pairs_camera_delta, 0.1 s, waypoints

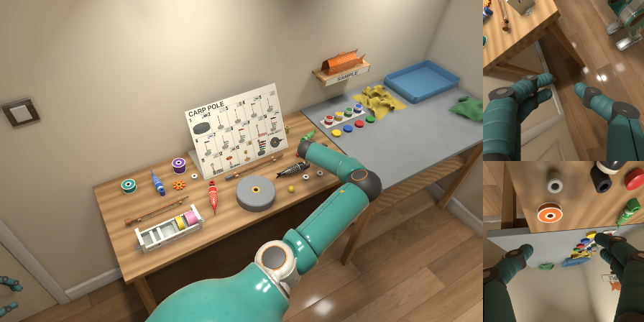R 344 -18 1438, 49 9 87, -63 -65 42, 84, tips 0 -49 145, 12 47 147, -12 57 147. L -652 388 1012, 49 25 83, 6 95 -32, 27, tips 0 23 145, 12 -21 146, -12 -22 146. Base. Camera 1151, 0 -68 -73

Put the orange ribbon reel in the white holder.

R: position x=+47 y=+12 z=+40 rotation rx=+0.2 ry=-0.4 rz=-0.5 grip=+1 index index_x=+0 index_y=+1 index_z=+1 middle middle_x=+0 middle_y=+0 middle_z=+0 | L: position x=+15 y=-12 z=+14 rotation rx=+6.1 ry=+1.4 rz=+14.6 grip=+4 thumb thumb_x=+0 thumb_y=+2 thumb_z=+1 index index_x=+0 index_y=-2 index_z=+0 middle middle_x=+0 middle_y=-1 middle_z=+1 | base forward=+0 left=-1 turn_left=+0.0
